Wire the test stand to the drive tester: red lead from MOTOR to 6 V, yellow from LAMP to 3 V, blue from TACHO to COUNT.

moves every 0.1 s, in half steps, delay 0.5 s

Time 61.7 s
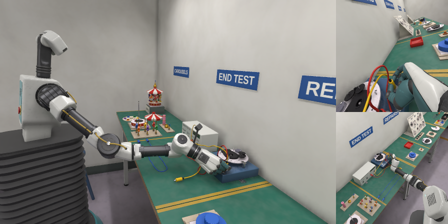C515 R564607441581551529534499406000t521537606i519559609m507545563r490543556l478542551e436590449

R493498500
hold
hold
hold
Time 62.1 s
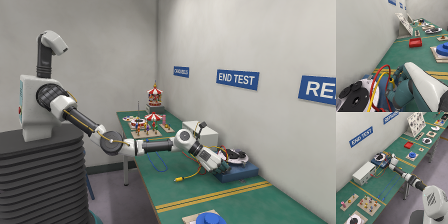C515 R563608441574562526534499406000t524538606i519560609m507545562r490543556l478542551e438588451

R492502503
R492506506
R491510509
R491514509
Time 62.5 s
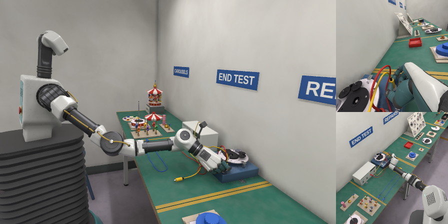C515 R563608441574563526534500406000t524538606i518560609m507545562r490543556l478542551e438588451

R491516509502500503500
R491520509
R490520507498500514500
R491520504495500524500
hold
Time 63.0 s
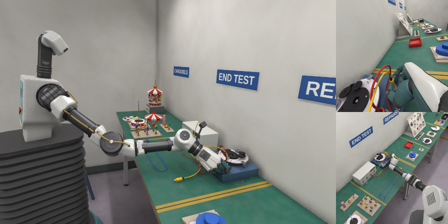C515 R563608441574562526533500406000t524539606i518561609m507545562r490543556l478542551e438588451

R491520504499502513500
hold
R491518504
R490512503502500503500
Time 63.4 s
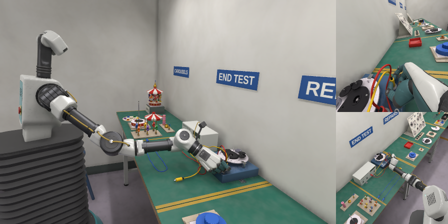C515 R563609441573564526534499406000t524541605i518563609m507545562r490543556l478542551e438588452

R490504503
R490502503
hold
hold
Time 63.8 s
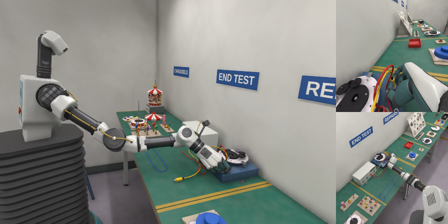C515 R562609441567570524533500406000t524541605i518563609m507545562r490543556l478542551e441585455

hold
hold
hold
hold
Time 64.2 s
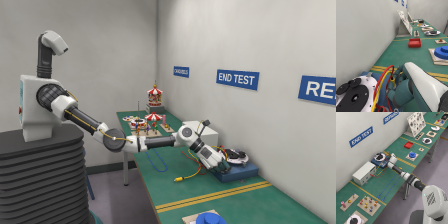C515 R562609441567570524534500406000t524541605i518563609m507545562r490543556l478542551e441585454

hold
hold
hold
hold
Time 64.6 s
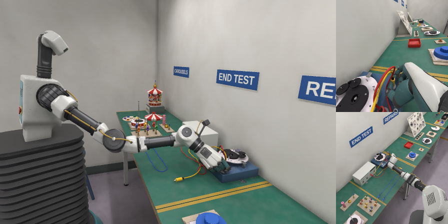C515 R562608441567570524534500406000t524541605i518563609m507545562r490543556l478542551e440586454

hold
hold
hold
R495504504
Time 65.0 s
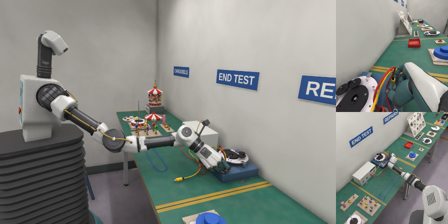C515 R562608441567570524533500406000t524541605i518563609m507545562r490543556l478542551e440586454

R501498502502500496500t498519485i507469479
R506492498505500489500t497516488i506472483r499501499
R506492498506500484500t496512491i505476487
R500492500505500486500t496509494i504479490
R496494501503500490500t496509495i503483491
Rt497509495
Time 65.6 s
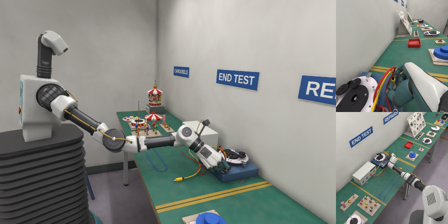C515 R562608441567570524533500406000t524541605i518563609m507545562r490543556l478542551e440585454

Rt497508496i502487492
hold
hold
Ri502488493
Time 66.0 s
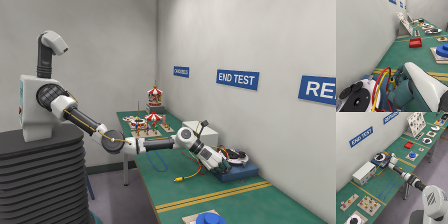C515 R564607441573563526533500406000t522538605i518559609m507545562r489544555l478542551e439587453

hold
Rt499508496
Rt499507497i502490494m500500501r500499501l500499501
R497494500t499502499i501496496m500499505r500498503l500500503
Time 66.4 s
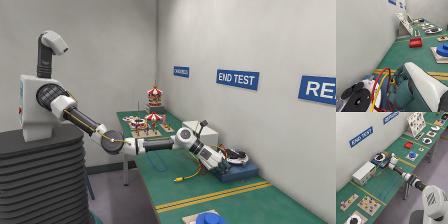C515 R564607441574562526534500406000t519536605i518558609m507545562r489544555l478542551e439587452

Rt498496501i500503498m499501508r501496506l501498507
Rt499495502i500505499m499499510r500498509l501498507
R494490499t499495502i500505499r500499507
R492480499t499496501m500499504l500499503
R492474499t500499500i500501500r500500502
R496472501
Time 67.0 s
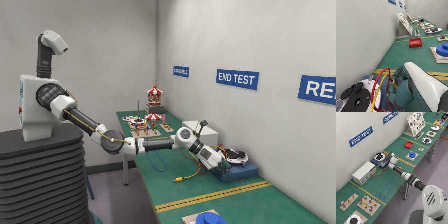C515 R564607441574562526533500406001t519535605i518559609m507544565r490542557l478542552e439587452

R500480503
R500486503
hold
hold
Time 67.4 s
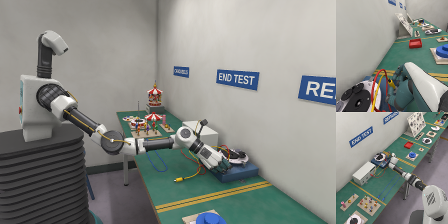C515 R563605441574563526533500406009t517530607i518564607m506543574r490540565l478539559e439587451

hold
R497494500
R505494504
R511494509
